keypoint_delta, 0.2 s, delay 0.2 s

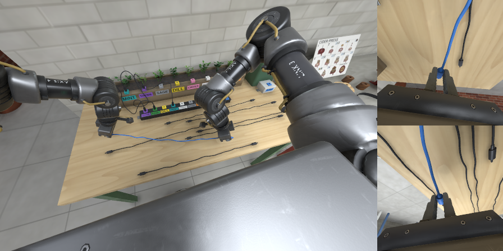R 195 554 304, 44 90 0, -1 0 100, 15. L -396 549 320, -42 91 0, 2 1 -100, 15. Base. Camera 631, 0 83 56, 100 0 0

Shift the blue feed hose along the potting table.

R574491539501501528496501497 L581495438502499501497499470 B500500500
